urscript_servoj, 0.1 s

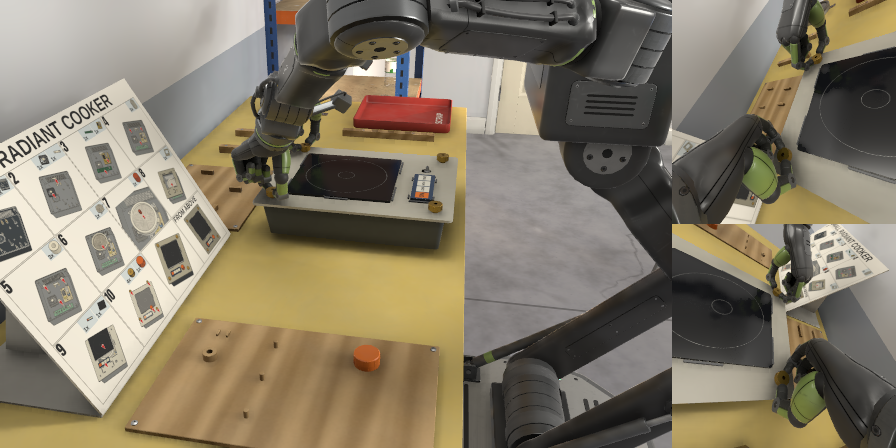R joints 93 42 -114 96 101 -32 -17, 504 -112 66, 0 0 -100, 46 89 0, 8, tips 17 31 106, 18 63 108, 7 44 66, -10 42 58, -22 41 53. L joints 105 36 -131 101 78 -22 28, 506 103 66, -1 0 -100, -69 73 1, 7, tips 18 -31 106, 18 -63 108, 6 -44 65, -10 -42 58, -21 -41 53. Torso joints 353. Base. Camera 230 984 506, 16 -87 -47, -98 -18 0
servoj([1.6304, 0.7286, -1.9876, 1.6712, 1.7589, -0.5623, -0.2889]) # right
rq_move(235) # right
set_thumb([0.017, 0.031, 0.106]) # right
set_index([0.018, 0.063, 0.108]) # right
set_middle([0.007, 0.044, 0.066]) # right
set_ring([-0.010, 0.042, 0.058]) # right
set_little([-0.022, 0.041, 0.053]) # right
servoj([1.8289, 0.6248, -2.2780, 1.7682, 1.3556, -0.3814, 0.4971]) # left
rq_move(236) # left
set_thumb([0.018, -0.031, 0.106]) # left
set_index([0.018, -0.063, 0.108]) # left
set_middle([0.006, -0.044, 0.065]) # left
set_ring([-0.010, -0.042, 0.058]) # left
set_little([-0.021, -0.041, 0.053]) # left
set_torso([0.353])
set_base([0.000, 0.000, 0.0000])

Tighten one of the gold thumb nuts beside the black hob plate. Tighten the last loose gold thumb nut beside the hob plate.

servoj([1.7253, 0.7086, -2.1222, 1.7440, 1.5302, -0.4684, 0.1241]) # right
rq_move(240) # right
set_thumb([0.018, 0.032, 0.106]) # right
set_index([0.018, 0.061, 0.107]) # right
set_middle([0.007, 0.044, 0.067]) # right
set_ring([-0.010, 0.042, 0.059]) # right
set_little([-0.021, 0.041, 0.054]) # right
servoj([1.8046, 0.6337, -2.2446, 1.7045, 1.7316, -0.3793, -0.0316]) # left
rq_move(255) # left
set_thumb([0.017, -0.032, 0.105]) # left
set_index([0.019, -0.058, 0.106]) # left
set_little([-0.022, -0.041, 0.053]) # left
set_torso([0.351])
set_base([0.000, 0.000, 0.0001])
